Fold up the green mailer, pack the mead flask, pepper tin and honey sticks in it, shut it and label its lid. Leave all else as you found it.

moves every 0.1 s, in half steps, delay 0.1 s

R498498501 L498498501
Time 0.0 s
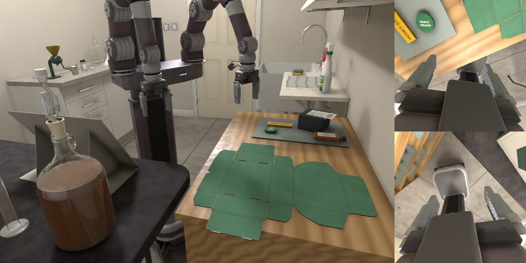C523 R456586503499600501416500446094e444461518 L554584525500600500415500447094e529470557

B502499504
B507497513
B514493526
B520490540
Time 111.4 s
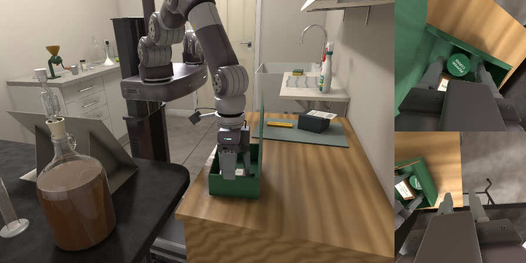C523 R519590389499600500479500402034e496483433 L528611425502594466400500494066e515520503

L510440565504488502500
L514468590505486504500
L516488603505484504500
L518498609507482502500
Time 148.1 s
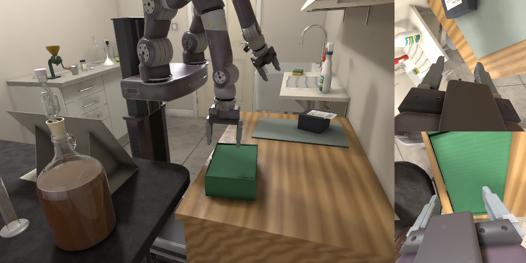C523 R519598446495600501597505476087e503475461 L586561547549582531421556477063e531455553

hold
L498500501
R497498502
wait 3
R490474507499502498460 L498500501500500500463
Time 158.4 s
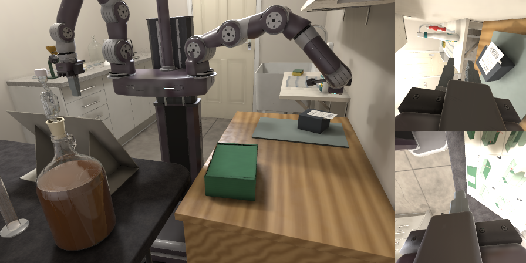C523 R381565499500600500474500403000e405454536 L643569509545534582483594470026e571505487

R498548501e495542494 L498546501e502546499
R498538501e500538500 L498536501e500538500
R497534502e501536502 L498532501e500536500
R497534502e501536502 L498532501e500536500
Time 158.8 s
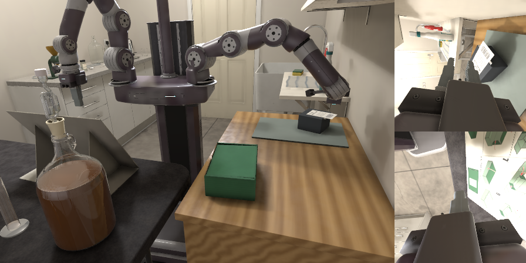C523 R380575499500600500474500403000e404463535 L643578509545534582483594470026e571514487

R498534501e501536502 L498534501e500536500
R498532501e501534502 L498532501e498534501
R498536501e500536500 L498534501e498536501
R498534501e502538503 L498532501e498536501
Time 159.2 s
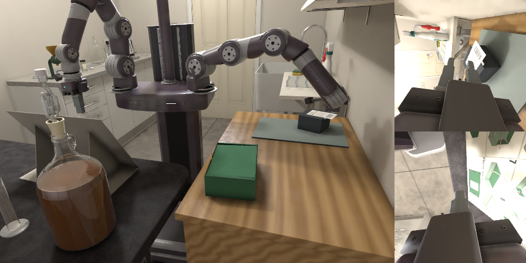C523 R380582499500600500474500403000e404470535 L643586509545534582483594470026e571522487

R498522501e507534510 L498520501e497526502
R498508501
hold
hold
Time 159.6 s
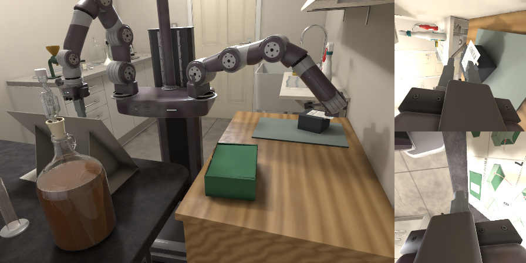C523 R380585499500600500474500403000e405475536 L643589509545534582483594470026e571525488

hold
hold
L500514503505500496500
L502528506514500492500
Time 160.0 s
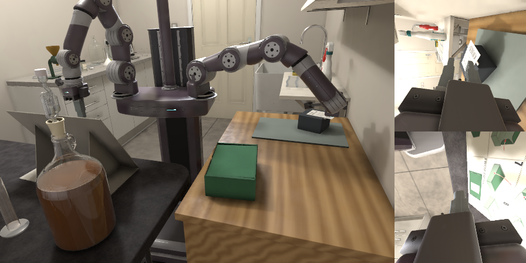C523 R380585499500600500474500403000e405475536 L643590510546532583484595472026e571527487

L503544508521502489500
L506554508525502486500
L507558510528502484500
L508556514528504484500
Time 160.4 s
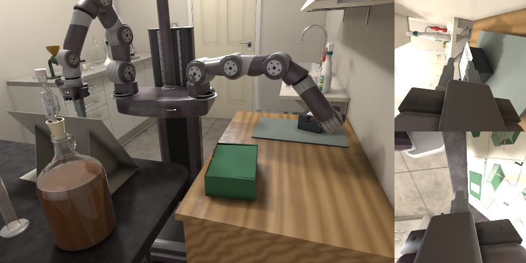C523 R381585499500600500474500403000e405475536 L645601511548512587494599489026e574547485

L515542529519504488500
L524526545511502491500
L526510551
L524502545
